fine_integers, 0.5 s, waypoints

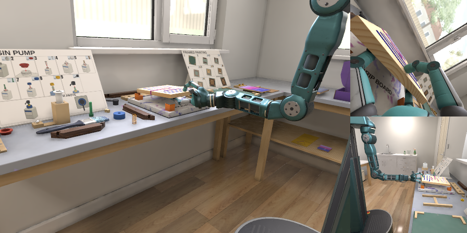R 612 -90 868, 94 -28 20, -34 -80 50, 87, tips 0 -76 151, -2 -1 134, -67 38 152. Base. Camera 94 894 1086, 47 -83 -31, -86 -50 5
61151,-9025,86784,16624,2042,18764,8694,0,-7555,15137,-242,-140,13403,-6665,3848,15207,0,0,0

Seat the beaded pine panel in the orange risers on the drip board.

61067,-9042,85719,16466,2026,18869,9025,0,-7232,15259,-1531,-833,11824,-6216,3420,15387,9,0,-4
